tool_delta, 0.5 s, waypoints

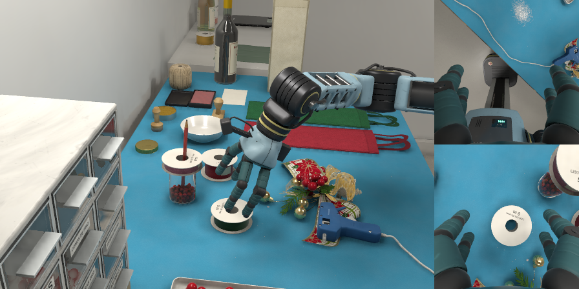R 45 508 779, -45 89 -3, -14 -4 99, 99, tips 19 -58 131, 19 58 131, -19 58 131, -19 -58 131. L 403 269 497, 0 100 0, -61 0 79, 112, tips 19 66 131, 19 -66 131, -19 -66 131, -19 66 131. Camera 594, 1 47 88, 100 -3 0

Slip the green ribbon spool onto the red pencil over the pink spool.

R491502501504499502501t500500500i500500500m500500500r500500500 L500500500
